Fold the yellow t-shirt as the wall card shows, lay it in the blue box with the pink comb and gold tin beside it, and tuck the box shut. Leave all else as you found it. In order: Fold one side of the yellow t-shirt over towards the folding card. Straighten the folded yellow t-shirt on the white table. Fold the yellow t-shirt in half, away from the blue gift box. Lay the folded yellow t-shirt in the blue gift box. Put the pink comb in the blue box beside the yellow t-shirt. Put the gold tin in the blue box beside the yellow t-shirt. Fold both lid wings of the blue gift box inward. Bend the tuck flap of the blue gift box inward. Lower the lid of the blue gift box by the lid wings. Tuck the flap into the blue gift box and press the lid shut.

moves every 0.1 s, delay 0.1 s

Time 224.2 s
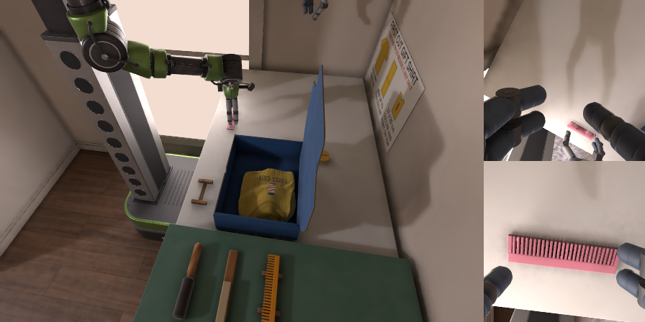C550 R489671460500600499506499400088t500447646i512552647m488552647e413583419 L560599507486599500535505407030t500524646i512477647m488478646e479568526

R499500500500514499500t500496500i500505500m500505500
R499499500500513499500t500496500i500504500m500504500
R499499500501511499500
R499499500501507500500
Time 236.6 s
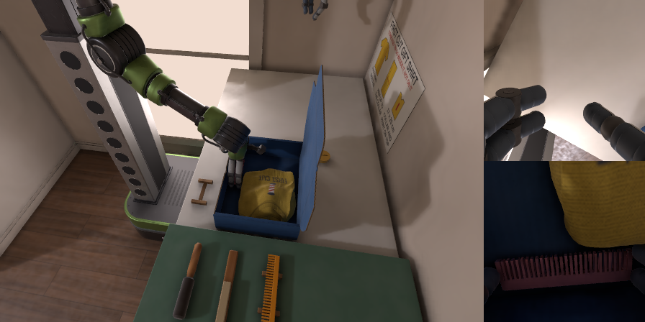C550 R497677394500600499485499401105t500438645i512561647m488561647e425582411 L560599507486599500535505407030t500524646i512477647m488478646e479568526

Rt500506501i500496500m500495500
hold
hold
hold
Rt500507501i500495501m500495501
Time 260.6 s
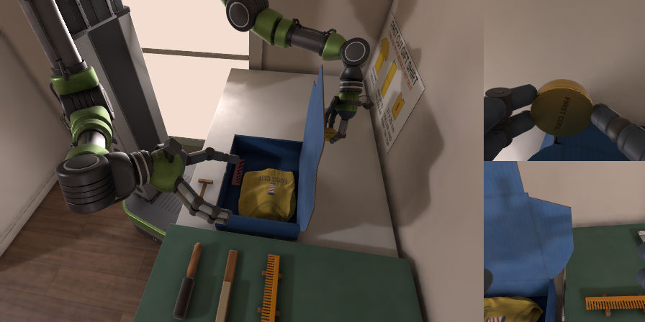C550 R494607329594534491490500400116t500433646i512566647m488566647e403608392 L570652412485599499507500400042t500529645i512470646m488470646e503584474

L504498527500502498500
L502498528500502498500
L501498528500502498500
L499499528500502498500
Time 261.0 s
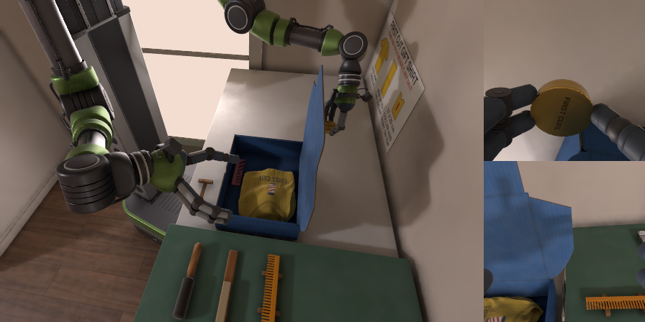C550 R494607329594534491490500400116t500433646i512566647m488566647e403608392 L571651420487599499505500400042t500529645i512470646m488470646e502587478

L498499528500502498500
L496499527500502498500
L494499526500503497500
L491499526500504496500
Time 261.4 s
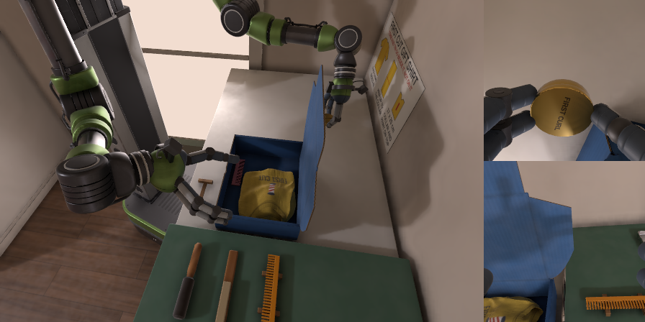C550 R494607329594534491490500400116t500433646i512566647m488566647e403608392 L570651430490599500502500400042t500529645i512470646m488470646e497593484

L488499525500505496500
L484498526499507495500
L479498526499508494500
L474499527499509493500
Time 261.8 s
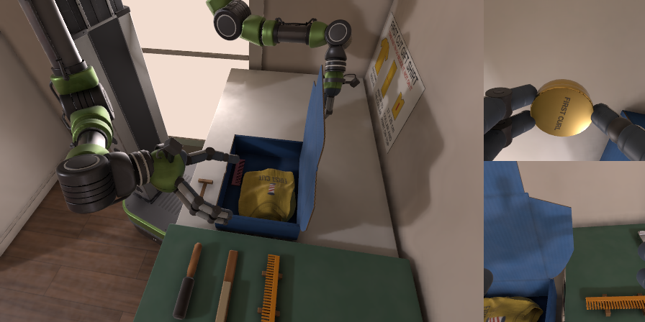C550 R494607329594534491490500400116t500433646i512566647m488566647e403608392 L566651438496600499495499400042t500529645i512470646m488470646e489599490

L471499527500510493500
L470499526500510493500
L470498522500510493500
L471498517500510494500
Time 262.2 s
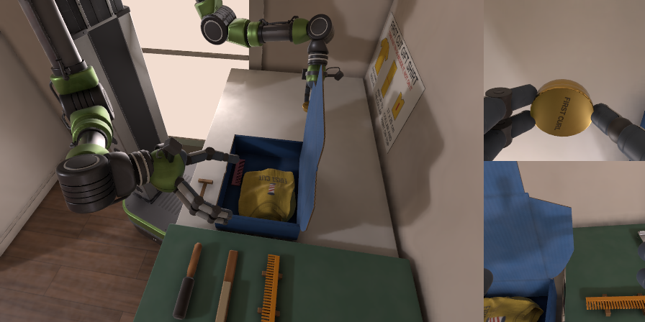C550 R494607329594534491490500400116t500433646i512566647m488566647e403608391 L557651446504600499485500401042t500529645i512470646m488470646e479604495

L472499511500511494500
L471499504501512494500
L469499498501513494500
L466498492501514494500
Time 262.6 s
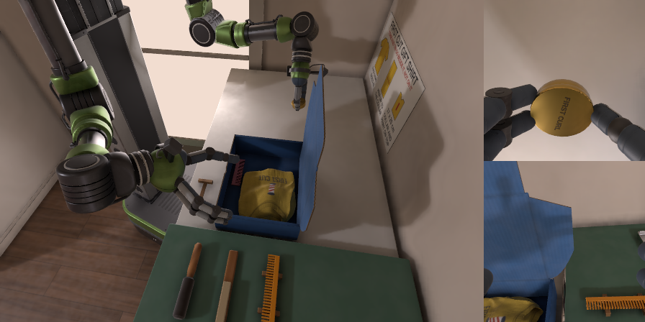C550 R494607329594534491490500400116t500433646i512566647m488566647e403608391 L546650449512599499470502404042t500529645i512470646m488470646e466608499

L465499488501514494500
L465499484501514493500
L466499482501514493500
L469499479501514493500
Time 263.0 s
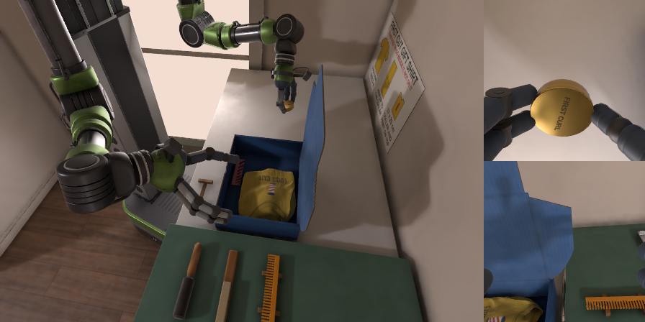C550 R494607329594534491490500400116t500433646i512566647m488566647e403608391 L535650444520598498456507411042t500529645i512470646m488470646e458610501

L473499479501513494500
L481499485501509496500
L490499492
hold
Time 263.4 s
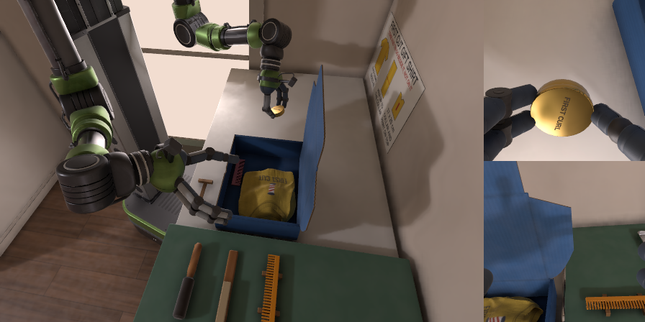C550 R494607329594534491490500400116t500433646i512566647m488566647e403608391 L528650438525597496446511417042t500529645i512470646m488470646e454610502

hold
hold
hold
L495499493501504498500
L490499485502509497500
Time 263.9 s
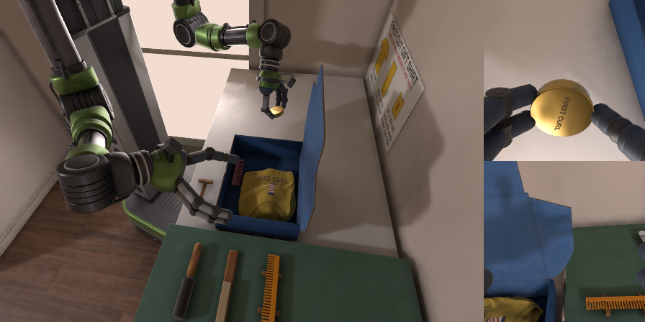C550 R494607329594534491490500400116t500433646i512566647m488566647e403608391 L528650437525597496446511417042t500529645i512470646m488470646e454610502

L487499478504512497500
L487499475506513498500
L488499474508513499500
L489500473508513500500
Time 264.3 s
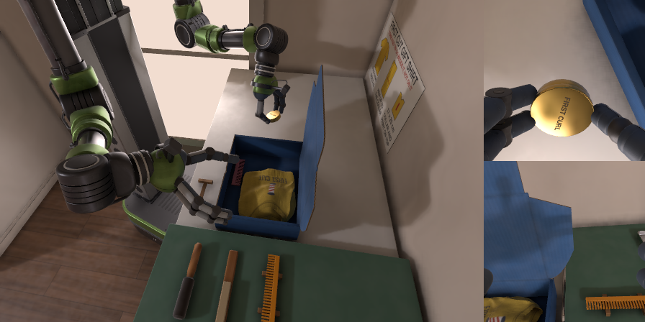C550 R494607329594534491490500400116t500433646i512566647m488566647e403608391 L525650430527596498436517425042t500529645i512470646m488470646e455610500

L489500473508512500500
L489500472508512500500
L489499473508512500500
L489499474508512500500
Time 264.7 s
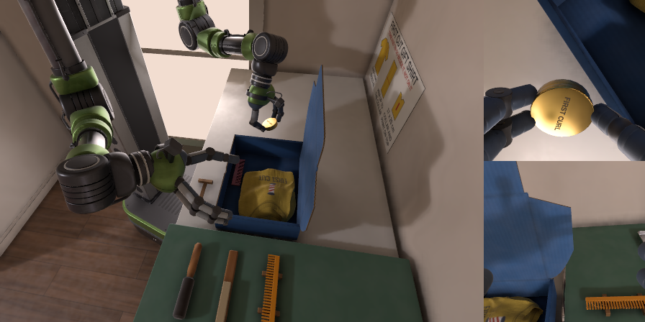C550 R494607329594534491490500400116t500433646i512566647m488566647e403608391 L521650419528596504425525439042t500529645i512470646m488470646e462608491

L490499475508512500500
L490500476508512500500
L491500478507512500500
L492500481507511500500
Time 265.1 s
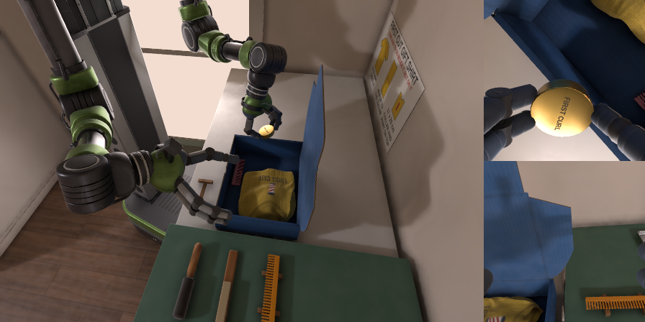C550 R494607328594534491490500400116t500433646i512566647m488566647e403608391 L518650411529595510417530453042t500529645i512470646m488470646e465605482

L493500483507511500500
L494500486507511500500
L495500488507510500500
L496501491506510501500t500489498i500511497m500511498
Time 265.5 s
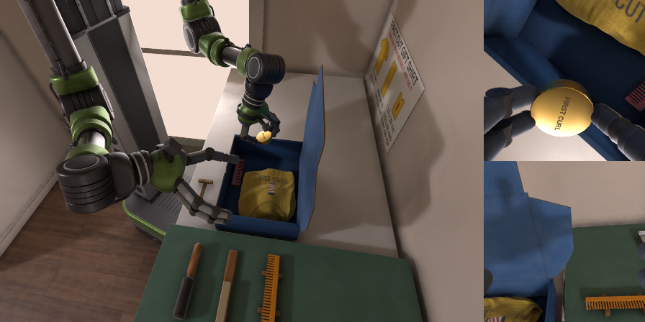C550 R494607328594534491490500400116t500433646i512566647m488566647e403608391 L516651406530594513412533465042t500529645i512470646m488470646e467603477

L497504494505508503500
L497509495504506505500
L498517497503503507500
L498524498502502507500
